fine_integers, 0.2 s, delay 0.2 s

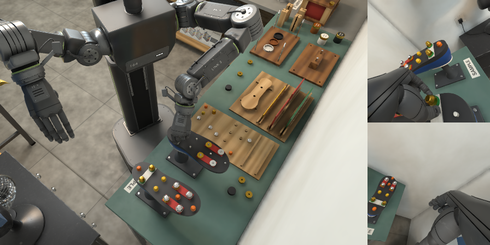R 434 -368 476, 0 0 -100, 100 0 0, 81, tips 13 -10 103, 18 89 104, 3 90 105, -11 90 102, -24 88 86. L 478 -72 197, -1 2 -100, -71 71 2, 11, tips 14 -23 104, 13 -56 106, 6 -38 52, -8 -35 47, -18 -35 43. Base. Camera 891 -315 1015, -47 30 -83, 52 85 2
43351,-36844,47605,-22195,-22195,9,8060,1253,-1035,10329,1775,8898,10427,330,8962,10528,-1055,8990,10218,-2366,8784,8576,47760,-7233,19701,12016,-28972,-385,1118,1364,-2316,10435,1282,-5599,10589,582,-3789,5228,-830,-3494,4719,-1819,-3474,4255,0,0,0

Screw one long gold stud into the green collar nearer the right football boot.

43349,-36848,47600,-22191,-22191,1,8060,1252,-1034,10329,1776,8898,10428,329,8961,10529,-1056,8989,10218,-2367,8784,8577,47940,-7331,19868,24929,-19102,-82,1154,1303,-2347,10434,1288,-5481,10541,531,-3688,6000,-829,-3442,5279,-1772,-3323,4764,9,-5,0
